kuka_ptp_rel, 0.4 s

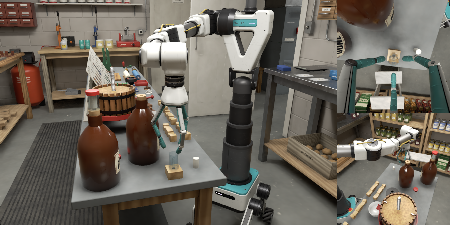R joints 82 5 -80 37 -103 88 96, 698 5 113, 0 -1 -100, -42 91 0, 54, tips 0 -33 199, 29 17 200, -29 17 199. Torso joints 379. Camera 1372 422 508, -79 -51 -33, -54 84 0

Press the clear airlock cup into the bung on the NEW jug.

PTP_REL {A1 -1.90, A2 -0.74, A3 -0.49, A4 -1.91, A5 -0.58, A6 -2.26, A7 -0.99}
GRIP(53.9)
